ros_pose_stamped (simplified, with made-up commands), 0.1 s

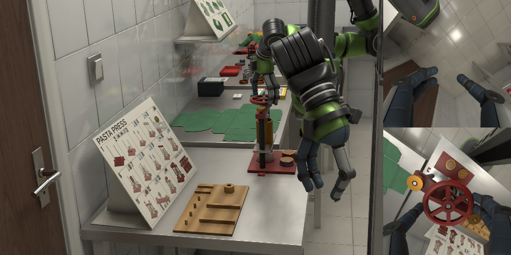R 286 -201 1018, 0 1 -100, -65 76 1, 87, tips 0 -51 146, 12 53 147, -12 53 147. L 60 677 1109, 0 0 -100, -70 72 0, 36, tips 0 27 145, 12 -26 146, -12 -26 147. Base. Camera 37 1556 1522, 26 -91 -32, -96 -26 -7
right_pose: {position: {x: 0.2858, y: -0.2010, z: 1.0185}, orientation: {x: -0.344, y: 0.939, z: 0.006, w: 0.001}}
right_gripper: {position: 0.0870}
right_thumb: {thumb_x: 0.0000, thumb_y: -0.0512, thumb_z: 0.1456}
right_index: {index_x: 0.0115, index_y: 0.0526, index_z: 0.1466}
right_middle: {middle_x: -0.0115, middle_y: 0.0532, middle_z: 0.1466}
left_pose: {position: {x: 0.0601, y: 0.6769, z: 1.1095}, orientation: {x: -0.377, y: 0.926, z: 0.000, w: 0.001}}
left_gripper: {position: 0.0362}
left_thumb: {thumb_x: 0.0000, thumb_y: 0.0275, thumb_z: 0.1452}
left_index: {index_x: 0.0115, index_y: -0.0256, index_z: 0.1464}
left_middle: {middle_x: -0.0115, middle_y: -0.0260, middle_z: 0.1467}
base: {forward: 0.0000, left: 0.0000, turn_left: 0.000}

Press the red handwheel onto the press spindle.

right_pose: {position: {x: 0.2870, y: -0.2012, z: 1.0226}, orientation: {x: -0.345, y: 0.939, z: 0.005, w: 0.002}}
right_gripper: {position: 0.0720}
right_thumb: {thumb_x: 0.0000, thumb_y: -0.0366, thumb_z: 0.1451}
right_index: {index_x: 0.0115, index_y: 0.0391, index_z: 0.1467}
right_middle: {middle_x: -0.0115, middle_y: 0.0403, middle_z: 0.1467}
left_pose: {position: {x: 0.0605, y: 0.6768, z: 1.1095}, orientation: {x: -0.377, y: 0.926, z: -0.001, w: 0.001}}
left_gripper: {position: 0.0366}
left_thumb: {thumb_x: 0.0000, thumb_y: 0.0269, thumb_z: 0.1452}
left_index: {index_x: 0.0115, index_y: -0.0259, index_z: 0.1465}
left_middle: {middle_x: -0.0115, middle_y: -0.0263, middle_z: 0.1468}
base: {forward: 0.0000, left: 0.0002, turn_left: 0.000}
